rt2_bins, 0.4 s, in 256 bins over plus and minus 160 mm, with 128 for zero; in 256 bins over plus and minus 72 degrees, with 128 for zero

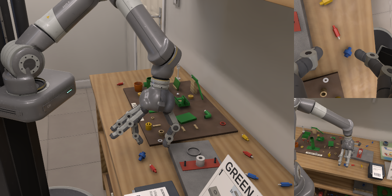R 535 -6 94, -6 -27 -96, -92 -36 16, 64, tips 0 -53 176, 30 122 160, 0 34 178, -30 124 157. Camera 818 -793 675, -31 83 -46, 94 35 0

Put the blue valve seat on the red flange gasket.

0 122 141 125 120 125 116 188 128 139 128 128 128 128 128 126 128 128 128 128
